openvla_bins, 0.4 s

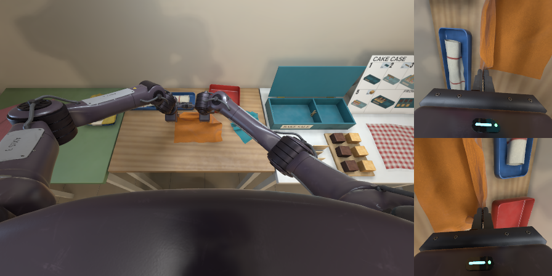R -10 -124 828, 0 5 100, 0 -100 5, 2. L -163 -125 827, -1 5 100, 0 100 -5, 2. Base. Head 0 62. Camera 757, 0 -47 -89

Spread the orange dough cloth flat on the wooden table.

128 117 174 126 129 127 12 128 118 173 124 128 129 13 128 128 128 128 128
